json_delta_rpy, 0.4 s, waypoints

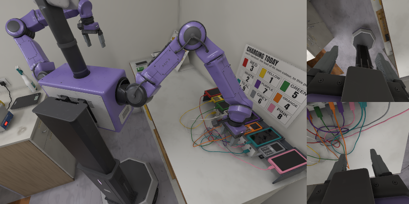R 140 -645 170, 1 -1 -100, -81 -59 0, 60. L 387 172 488, 0 0 -100, 0 -100 0, 94. Base. Camera -364 -493 828, 68 30 -67, 33 -94 -9

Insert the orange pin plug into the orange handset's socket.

{"right": {"position": {"x": -95.2, "y": 50.7, "z": 8.7}, "rotation": {"roll": 0.4, "pitch": 0.3, "yaw": 0.0}}, "left": {"position": {"x": 0.2, "y": 0.2, "z": 0.0}, "rotation": {"roll": -0.1, "pitch": -0.1, "yaw": 0.0}}, "base": {"forward": 0.1, "left": 0.0, "turn_left": 0.0}}
